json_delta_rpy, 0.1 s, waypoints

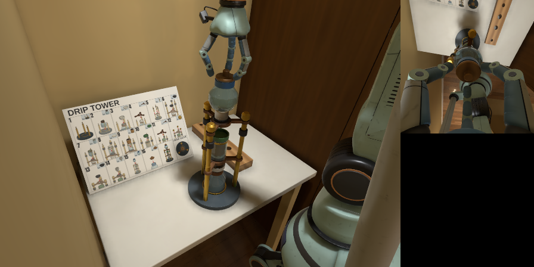R 320 12 446, 0 0 -100, -64 -77 0, 60, tips 0 -38 146, 33 19 146, -33 19 146. Base. Camera 15 539 659, 48 -67 -56, -80 -60 4

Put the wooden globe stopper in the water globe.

{"arm": {"position": {"x": -15.9, "y": 0.5, "z": 23.5}, "rotation": {"roll": 0.2, "pitch": 0.4, "yaw": -0.6}, "grip": 0.43, "thumb": {"thumb_x": 0.0, "thumb_y": 0.2, "thumb_z": 0.1}, "index": {"index_x": 0.0, "index_y": 0.6, "index_z": -0.2}, "middle": {"middle_x": -0.2, "middle_y": 0.1, "middle_z": -0.2}}, "base": {"forward": 0.1, "left": 0.2, "turn_left": 0.0}}
